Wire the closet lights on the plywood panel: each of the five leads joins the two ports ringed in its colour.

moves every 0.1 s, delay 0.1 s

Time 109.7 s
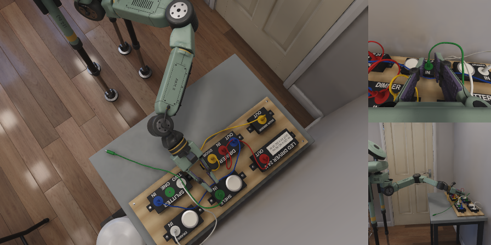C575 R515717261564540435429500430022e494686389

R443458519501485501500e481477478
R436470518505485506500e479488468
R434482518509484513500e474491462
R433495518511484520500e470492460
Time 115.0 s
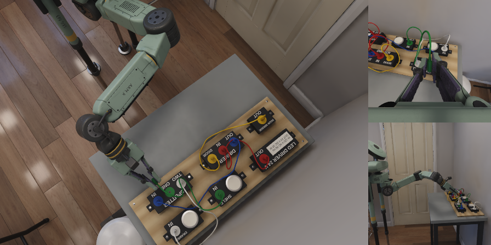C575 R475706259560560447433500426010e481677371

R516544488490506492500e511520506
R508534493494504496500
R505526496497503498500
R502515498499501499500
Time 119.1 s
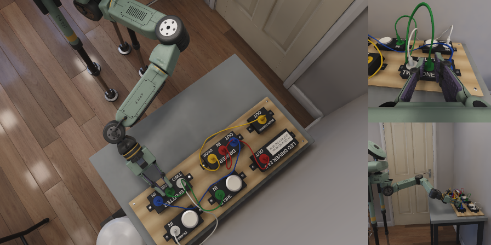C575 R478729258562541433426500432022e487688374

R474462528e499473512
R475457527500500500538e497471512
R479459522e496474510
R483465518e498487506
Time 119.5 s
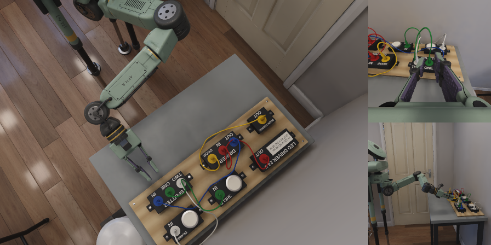C575 R468713269561540432426500433023e487679379

R489474512e501501502
R492482508e501503500
R496490504
R498495502
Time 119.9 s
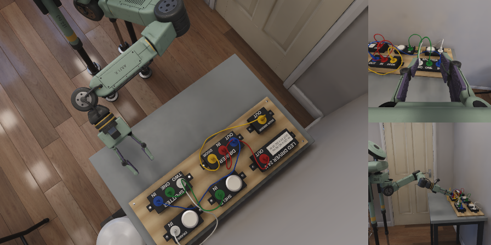C575 R463702274561541432426500433055e487676381

hold
hold
hold
hold
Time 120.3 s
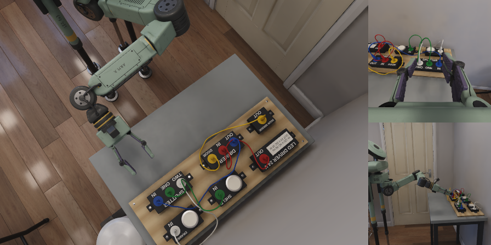C575 R463702274562541433426500433060e487675381

hold
hold
hold
hold
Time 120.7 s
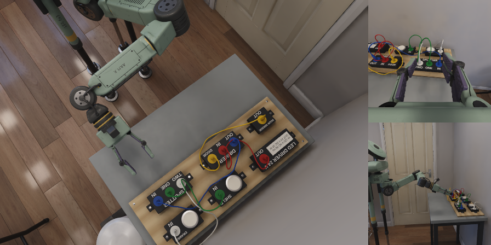C575 R463702274562541433426500433060e487675381

done
